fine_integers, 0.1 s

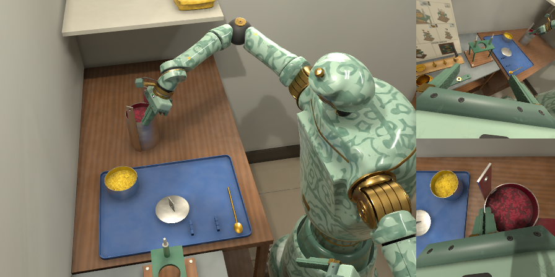R 630 -345 142, 53 8 -84, 22 -97 5, 2. L 390 403 305, 62 -56 -55, -62 -78 8, 110. Base. Camera 623 749 1112, -13 -70 -70, -98 20 -2
63047,-34463,14162,-29801,-3546,-8756,224,38998,40327,30486,23467,-7684,12230,11000,0,0,0

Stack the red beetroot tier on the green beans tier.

63095,-34459,14107,-29803,-3546,-8748,2424,38984,40353,30480,23464,-7682,12233,11000,-3,1,0
